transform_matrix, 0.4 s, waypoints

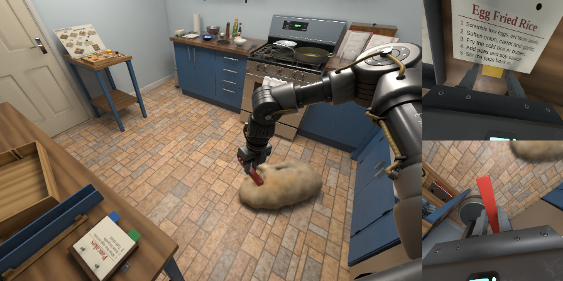R 510 -260 124, 0 0 -100, 21 -98 0, 21. L 318 831 27, 0 0 -100, 74 67 0, 58. Base. Camera 131 -18 658, 72 -17 -67, -23 -97 0
right matrix: 0.977 0.215 -0.002 0.510 0.215 -0.977 -0.002 -0.260 -0.003 0.001 -1.000 0.124; gripper: 0.021
left matrix: -0.673 0.740 0.004 0.318 0.740 0.673 -0.002 0.831 -0.005 0.002 -1.000 0.027; gripper: 0.058
base: 0.000 0.000 0.000

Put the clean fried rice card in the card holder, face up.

right matrix: 0.980 0.199 -0.001 0.511 0.199 -0.980 -0.001 -0.260 -0.001 0.001 -1.000 0.124; gripper: 0.000
left matrix: -0.671 0.741 0.004 0.318 0.741 0.671 -0.003 0.831 -0.005 0.001 -1.000 0.027; gripper: 0.004
